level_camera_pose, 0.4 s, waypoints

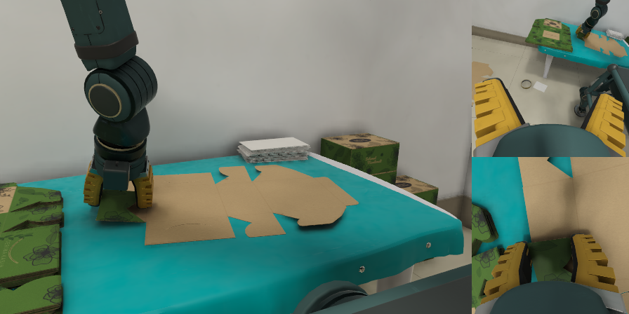R -182 228 572, -21 90 39, 97 15 17, 50. L -139 32 -147, -34 39 85, 92 -5 39, 87. Camera 604, 0 28 96, 100 1 0
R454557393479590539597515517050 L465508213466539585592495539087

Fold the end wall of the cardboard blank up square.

R466557386479590539597515517041
